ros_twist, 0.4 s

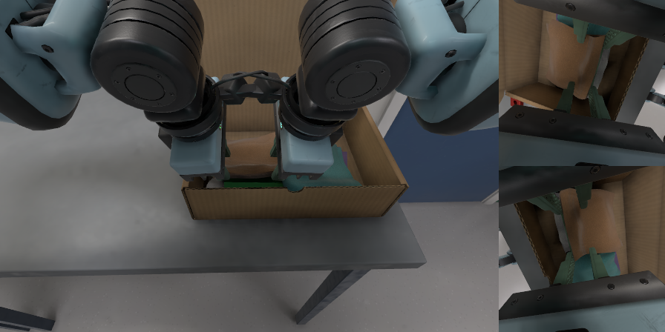R 464 -45 67, 27 14 -95, 96 2 28, 28. L 463 41 68, 28 -14 -95, -96 -1 -28, 28. Base. Head 0 50. Camera 221 0 348, 64 0 -77, 0 -100 0

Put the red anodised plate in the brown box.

right_twist: {linear: {x: -0.031, y: -0.001, z: 0.093}, angular: {x: 0.01, y: 0.24, z: 0.00}}
right_gripper: {position: 0.028}
left_twist: {linear: {x: -0.035, y: 0.001, z: 0.109}, angular: {x: 0.00, y: 0.30, z: 0.00}}
left_gripper: {position: 0.031}
cmd_vel: {linear: {x: 0.000, y: 0.000}, angular: {z: 0.000}}
head: {pan: 0.00, tilt: 0.00}
